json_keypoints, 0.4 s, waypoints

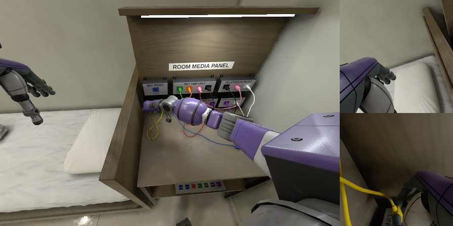R 659 -161 866, 64 -18 -74, 39 91 13, 4, tips 16 33 107, 20 59 109, 7 46 62, -10 44 55. L 468 153 1187, 0 0 -100, -100 0 0, 96, tips 15 12 123, 21 -106 124, 4 -106 125, -13 -107 122. Base. Head -27 46. Camera 131 -36 1376, 62 -31 -72, -45 -89 0
{"right": {"points": [582.1, -140.4, 955.4, 654.6, -172.5, 864.5, 664.2, -150.4, 867.5], "thumb": [16.4, 33.0, 106.7], "index": [19.6, 58.8, 109.3], "middle": [6.5, 45.7, 62.0], "ring": [-10.1, 43.9, 55.2]}, "left": {"points": [467.8, 152.8, 1307.1, 410.0, 152.5, 1187.1, 526.0, 152.5, 1187.2], "thumb": [15.1, 12.0, 123.1], "index": [21.1, -105.7, 124.2], "middle": [4.0, -106.2, 125.3], "ring": [-12.5, -106.9, 121.5]}, "base": [0.0, 0.0, 0.000], "head": [-0.467, 0.799]}

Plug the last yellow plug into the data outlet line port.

{"right": {"points": [585.1, -141.4, 955.8, 658.5, -171.7, 865.3, 666.4, -153.5, 867.8], "thumb": [19.5, 53.0, 93.7], "index": [22.6, 36.8, 92.3], "middle": [6.6, 44.7, 63.0], "ring": [-10.0, 43.9, 55.2]}, "left": {"points": [468.0, 152.8, 1307.4, 410.2, 152.5, 1187.3, 526.2, 152.5, 1187.4]}}
